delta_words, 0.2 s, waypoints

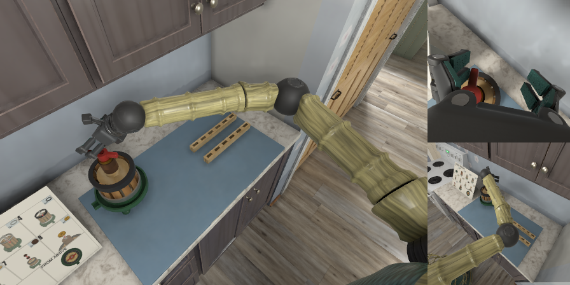R -395 622 512, -73 65 20, 25 -2 97, 107. Base. Camera 923, 0 78 63, 100 0 0

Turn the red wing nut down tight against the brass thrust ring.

R left 4 up 1 away 7 tipaway 0 close 1 B500500500
